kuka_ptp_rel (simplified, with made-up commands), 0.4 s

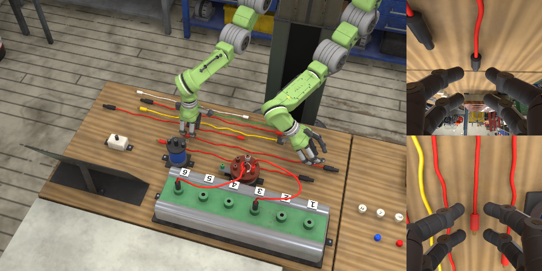R joints 17 -1 45 58 46 -128 30, 510 -327 873, 0 0 -100, 100 -1 0, 21, tips 18 -18 146, 18 19 147, -18 19 146, -18 -19 146. L joints -27 8 44 36 9 -136 71, 514 154 893, 1 70 -71, -100 2 0, 24, tips 19 20 146, 18 -20 147, -18 -20 147, -18 20 147. Torso joints 774. Base. Camera 1533 69 2252, -58 -20 -79, -29 96 -2

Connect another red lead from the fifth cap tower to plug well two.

R: PTP_REL {A1 -0.08, A2 0.01, A3 0.00, A4 -0.03, A5 -0.01, A6 0.02, A7 0.07}
L: PTP_REL {A1 -0.07, A2 0.85, A3 -0.98, A4 -0.78, A5 -0.45, A6 0.61, A7 0.02}
